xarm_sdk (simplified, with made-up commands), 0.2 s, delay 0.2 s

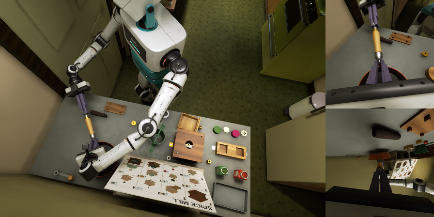R 540 59 954, 23 95 -22, -92 29 27, 5. L 579 223 913, -16 -65 -74, -97 23 0, 11. Base. Camera 408 559 1866, -25 -28 -93, -82 57 5
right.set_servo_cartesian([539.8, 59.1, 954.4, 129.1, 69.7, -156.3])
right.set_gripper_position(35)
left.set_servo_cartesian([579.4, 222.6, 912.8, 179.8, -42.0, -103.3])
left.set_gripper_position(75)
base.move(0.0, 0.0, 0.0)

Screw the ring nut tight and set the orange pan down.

right.set_servo_cartesian([540.0, 59.1, 955.4, 128.9, 69.9, -156.5])
right.set_gripper_position(300)
left.set_servo_cartesian([579.2, 222.8, 915.1, 179.9, -42.4, -103.2])
left.set_gripper_position(1)
base.move(-0.1, 0.1, 0.0)
